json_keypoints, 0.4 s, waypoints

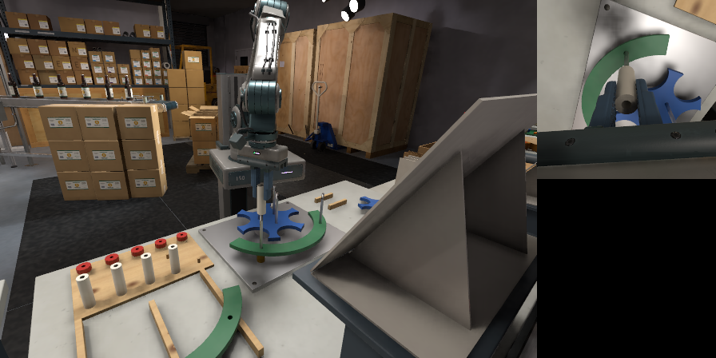R 538 -121 202, 1 0 -100, -78 -62 0, 20. Base. Camera 1098 -338 470, -86 36 -36, 38 93 2
{"arm": {"points": [537.6, -120.4, 321.9, 553.8, -108.4, 201.9, 522.6, -133.2, 201.8]}, "base": [0.0, 0.0, 0.000]}

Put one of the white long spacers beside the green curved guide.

{"arm": {"points": [537.8, -120.1, 312.0, 546.3, -114.3, 192.0, 530.7, -126.8, 191.9]}, "base": [-0.1, 0.0, 0.000]}
